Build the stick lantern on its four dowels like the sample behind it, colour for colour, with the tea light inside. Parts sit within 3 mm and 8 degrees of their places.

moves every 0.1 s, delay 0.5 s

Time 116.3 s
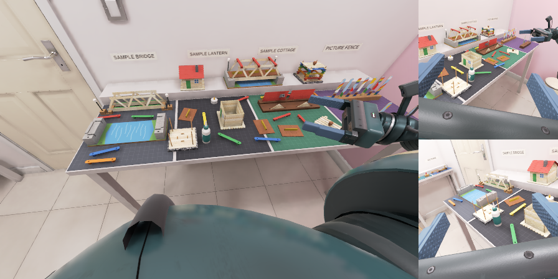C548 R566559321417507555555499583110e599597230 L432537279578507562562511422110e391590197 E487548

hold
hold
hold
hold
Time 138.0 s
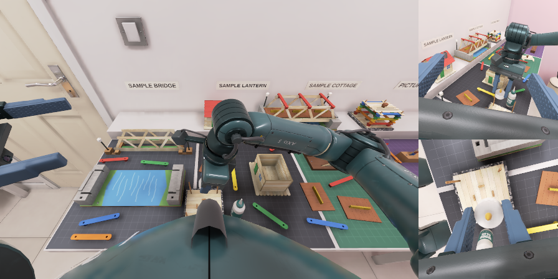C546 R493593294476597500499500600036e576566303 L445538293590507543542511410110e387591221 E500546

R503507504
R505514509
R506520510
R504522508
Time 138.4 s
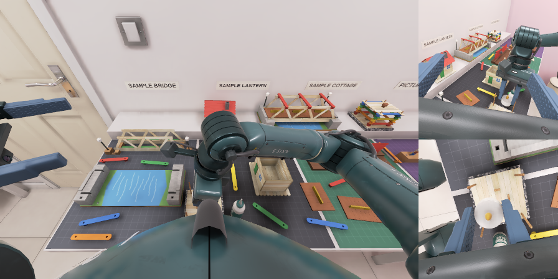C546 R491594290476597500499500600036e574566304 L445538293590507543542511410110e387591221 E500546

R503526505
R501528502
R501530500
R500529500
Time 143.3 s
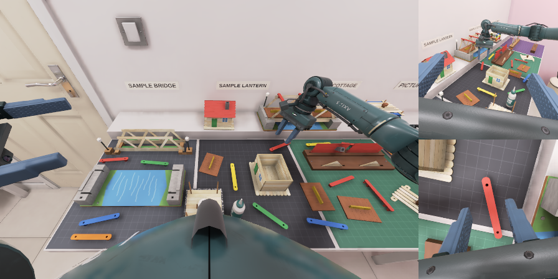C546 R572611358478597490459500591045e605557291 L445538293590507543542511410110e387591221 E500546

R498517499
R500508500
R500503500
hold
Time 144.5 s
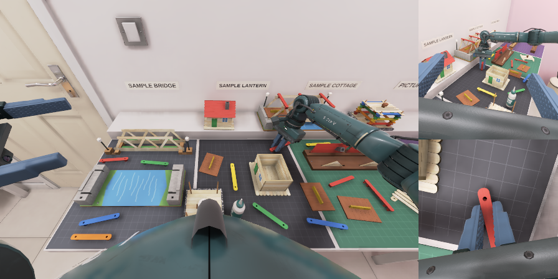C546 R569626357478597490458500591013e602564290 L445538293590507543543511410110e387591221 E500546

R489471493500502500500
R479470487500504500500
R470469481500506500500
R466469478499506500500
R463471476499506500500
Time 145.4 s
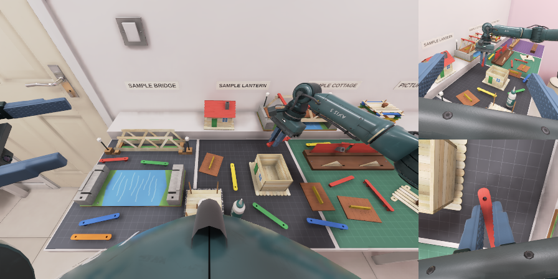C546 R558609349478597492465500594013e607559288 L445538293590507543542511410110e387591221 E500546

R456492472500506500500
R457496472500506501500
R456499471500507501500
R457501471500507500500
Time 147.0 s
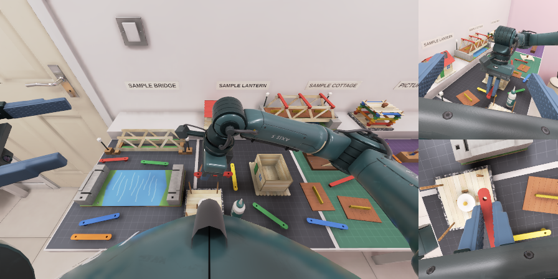C546 R493597306476597500498500600013e579565303 L445538293590507543542511410110e387591221 E500546

R494505500
R489509499
R488510499
R491509499
R495507500500500501500
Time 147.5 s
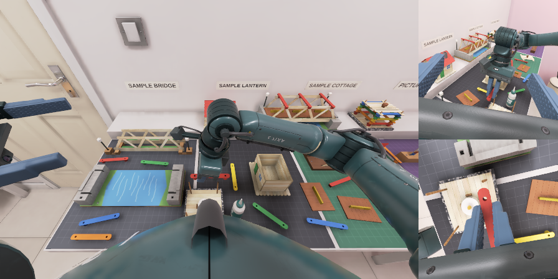C546 R492598305476597500499500600013e578565303 L445538293590507543542511410110e387591221 E500546

R498506500
R500505500
R500505500
R500503500
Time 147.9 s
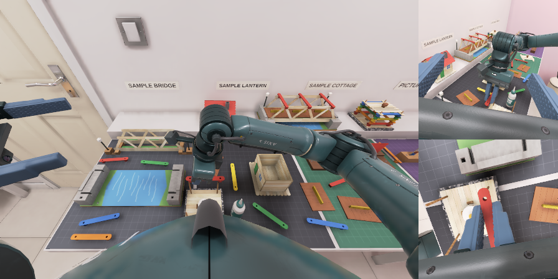C546 R488601305476597500499500600013e574567303 L445538293590507543543511410110e387591221 E500546

hold
hold
R500510500
R500520500
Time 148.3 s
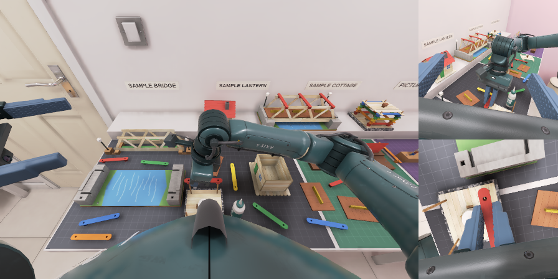C546 R487604305475597500499500600013e574568303 L445538293590507543543511410110e387591221 E500546

R500527500
R500529500
R500529500
R500525500
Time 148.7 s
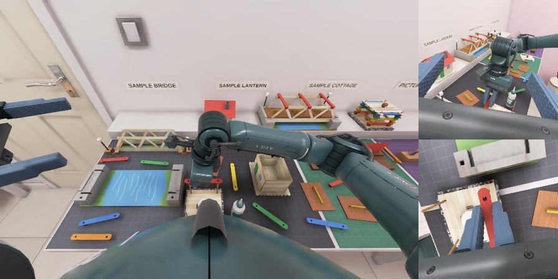C546 R487605305475597500499500600013e574569302 L445538293590507543543511410110e387591221 E500546

R501518500
R501511500
R500505500
R499501500500500499510
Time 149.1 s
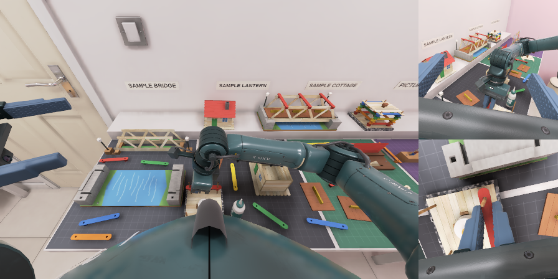C546 R487617305475597499499500600013e575574299 L445538293590507543543511410110e387591221 E500546

R500501500500500499507
hold
R500500500
hold
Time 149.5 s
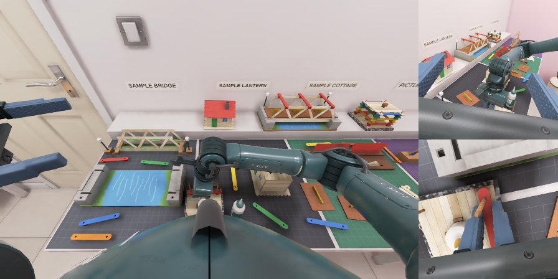C546 R487622305475597500499500600013e576576298 L445538293590507543542511410110e387591221 E500546

hold
R501489500e501499501 L493507506499501502460
R502476500 L485516513497502505460
R504462501 L477525521495503507460
R506456501500500501524 L471531526494504509460
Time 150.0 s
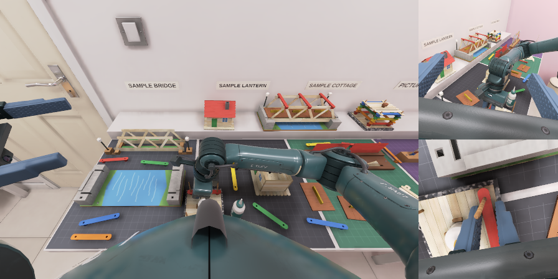C546 R487623305476597500499500600020e575576298 L445538293590507543543511410110e387591221 E500546

R514459503499503502500 L468534529494505510460
R522468506499508503500 L467534529494505511464
R531478510500512505500 L467535529494504512500
R538487512501515507500 L467535529494504512500
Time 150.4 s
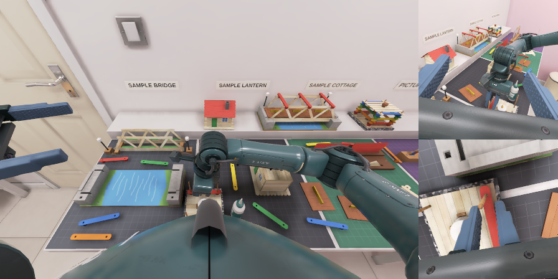C546 R488613305476597500499500600020e575573300 L440544298590514540539510409089e384588222 E500546

R543490514501517508500 L466535530494505512500
R542491514502517508500 L467534530495505511500
R542490515502517507500 L466535529495504511500
R543490515502517507500 L465536529495504512500
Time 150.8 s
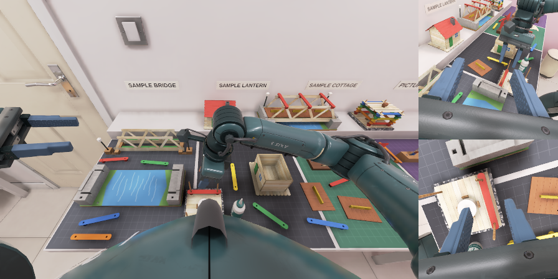C546 R497599307471596502509500600044e585568299 L426559310590531532531507405053e377580228 E500546

R543490515503517507500 L464535529496504513500e498486536
R543490515504517507500 L464535529496505512500
R543490515504517506500 L467534528496505511500
R544489516505517506500 L469532526497504511500
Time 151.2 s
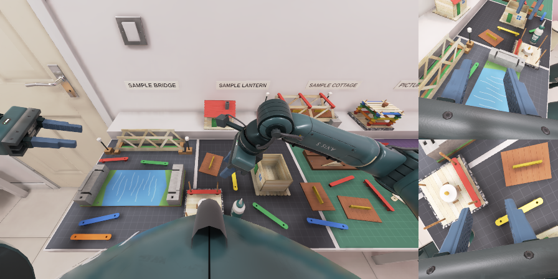C546 R514595313462592513533500594044e605566287 L412574322586547521522504403044e371569238 E500546

R544489515505517506500 L478525520498503509500
R544489515505517506500 L486517513498503506500
R545489515506517505500 L494509507
R545489516506517505500
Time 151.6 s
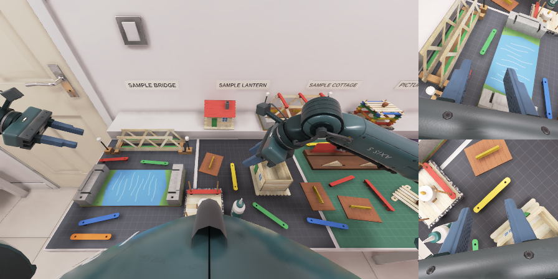C546 R532590320458587527556501583044e620560270 L397589334578562511514501401044e372565255 E500546

R545489515506517504500 L500501500
R545489515507517504500
R546489515507517504500 L500500501
R546489515507517503500
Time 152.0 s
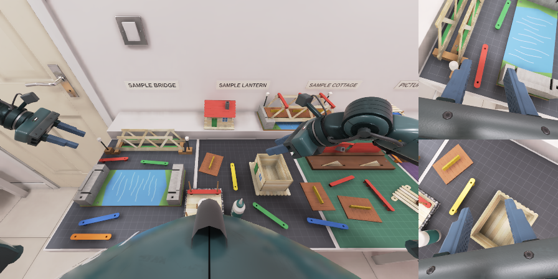C546 R551586326460580544574501567044e630551253 L390596340572569506509500400044e376565266 E500546

R546489515507517502500
R543490513507516502500
R534492510506513502500
R524494507504509501500
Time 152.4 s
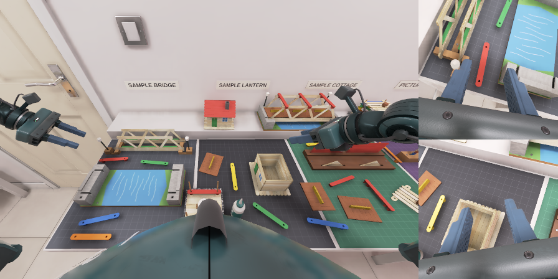C546 R570581333468573560589501546044e633539240 L390596340572569507509500400044e376565266 E500546

R512497504502504500500
hold
hold
hold
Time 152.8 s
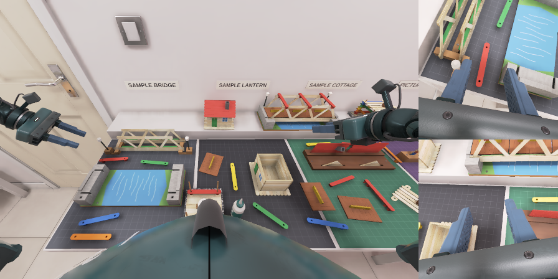C546 R588577338481566573597501525044e633531232 L390596340572569507509500400044e376565266 E500546

hold
Le495491497
Le492485495
Le492483495
Le494486496
Le495487497
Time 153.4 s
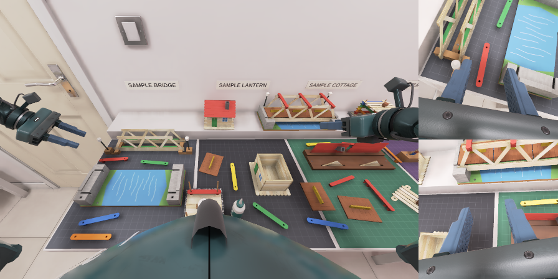C546 R591576339483564575598500522044e633530231 L390596340572569507509500400044e376565266 E500546

Le495486498
Le496486497
Le497488499
Le497487499
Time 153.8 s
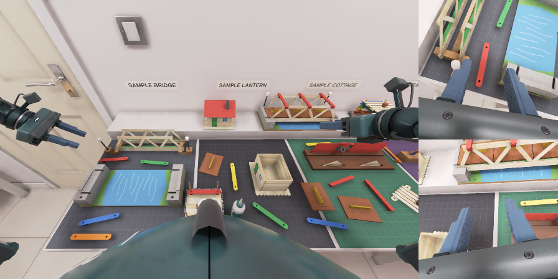C546 R591577339483564575598500522044e633530231 L390596340572569506509500400044e373559265 E500546

Le497487500
L500500500
Le499493501
hold
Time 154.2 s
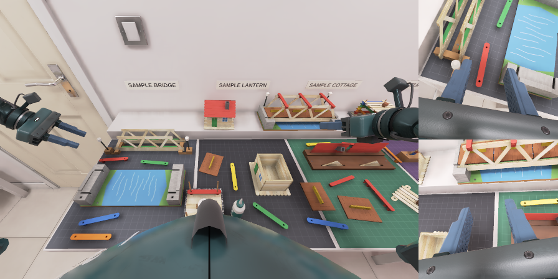C546 R591577339483564575598500522044e633530231 L390596340572569507509500400044e372554264 E500546

hold
hold
L500502500500500500480
L503509501
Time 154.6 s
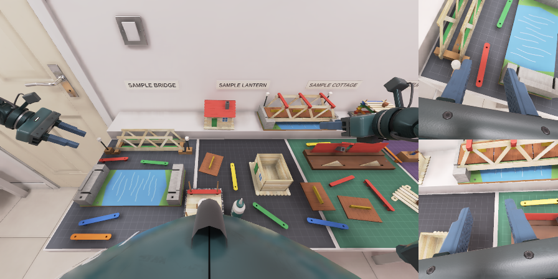C546 R591576339483564575598500522044e633530231 L390596340572569507509500400044e371549264 E500546

L507517502
L510523502
L511528502500501501500
L512529503
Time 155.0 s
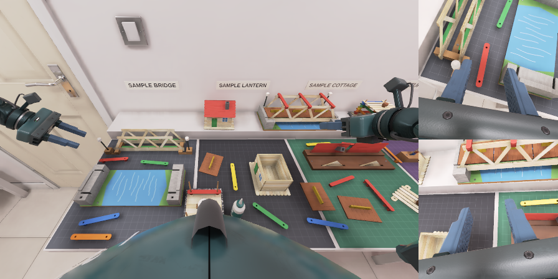C546 R591577339483564575598500522044e633530231 L390597340572569506509500400041e371549264 E500546

L511530503
L511529503
L510529502500501500500
L508527502
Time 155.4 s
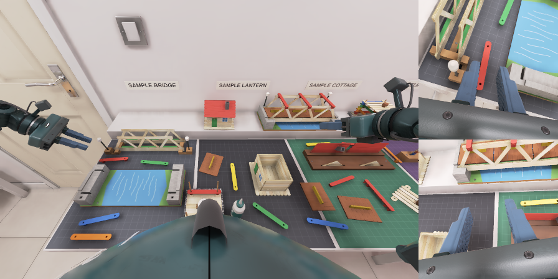C546 R591577339483565575598500522044e633530231 L394606341572569506509500400024e372552265 E500546

L505524501
L502518501
L501512500
L500506500
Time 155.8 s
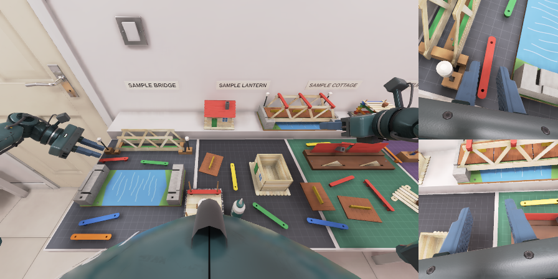C546 R591577339483564575598500522044e633530232 L399618341572570505507500400024e375557268 E500546

hold
hold
L500500500500500500484
hold
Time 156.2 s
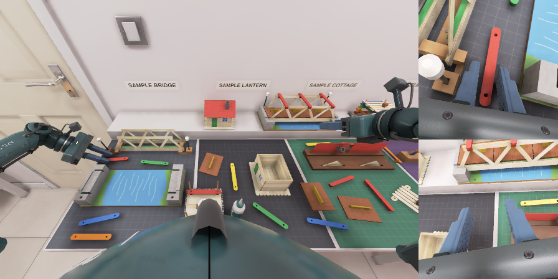C546 R591577339483565575598500522044e633530231 L400626342572570505507500400024e377561270 E500546

hold
L500501500
hold
hold
L500490500
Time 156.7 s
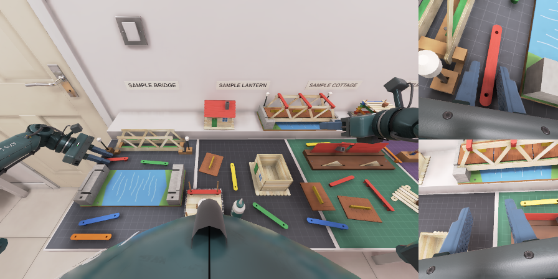C546 R591577339483565575598500522044e633530231 L400627342572570505507500400015e377561270 E500546

L500478500
L500467500
L500464499
L500469499
L500478499
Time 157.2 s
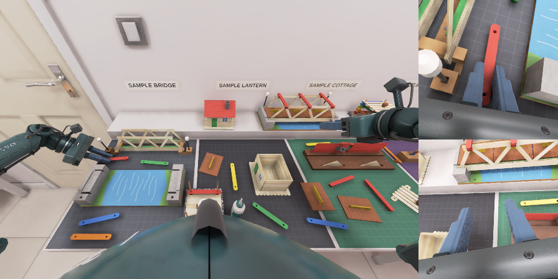C546 R591577339483565575598500522044e633530231 L400626341572570505507500400013e377561270 E500546

L501489500
L500496500
hold
hold
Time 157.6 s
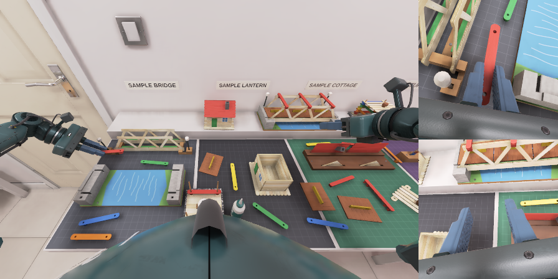C546 R591577339483564575598500522044e633530232 L400612342571570505507500400013e373555267 E500546

B499499500
B498495500
L500500500 B496489500
B493482500
B490477500
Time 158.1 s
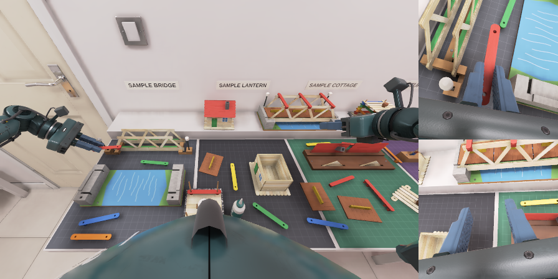C546 R591577339483564575598500522044e633530231 L400609342572570505507500400013e373554266 E500546

B488472500
B487469500
B486466500
B485465500
